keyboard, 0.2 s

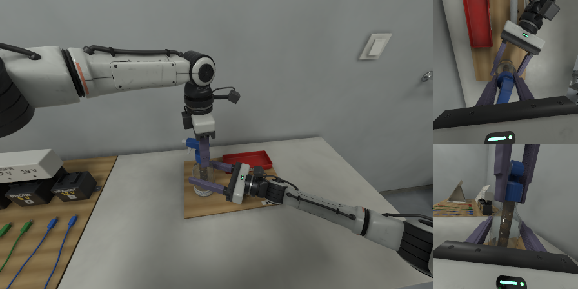R -65 430 369, -95 0 31, 31 0 95, 74. L -42 358 363, 0 100 0, 27 0 -96, 44. Base. Head -7 40. Camera 537, 0 64 76, 100 0 0

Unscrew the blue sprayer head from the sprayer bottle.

R> e1 x9 L> w1 q12 x10
